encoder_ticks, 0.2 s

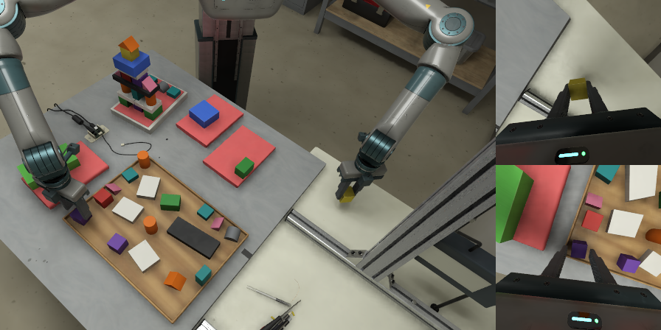R joints 79 64 -114 81 -90 55 -124, 556 -553 59, 0 0 -100, 61 79 0, 55. L joints 86 35 -124 86 -92 53 -130, 631 271 67, 1 1 -100, 5 100 1, 38. Torso joints 815. Base. Camera 1087 -263 1015, -53 21 -82, 21 97 11
2942,2772,748,2973,1022,2673,640,55,3030,2448,635,3027,1006,2656,566,38,815,0,0,2048

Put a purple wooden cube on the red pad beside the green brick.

2908,2753,749,2944,1023,2642,635,55,3030,2449,635,3028,1006,2656,566,0,815,0,0,2048
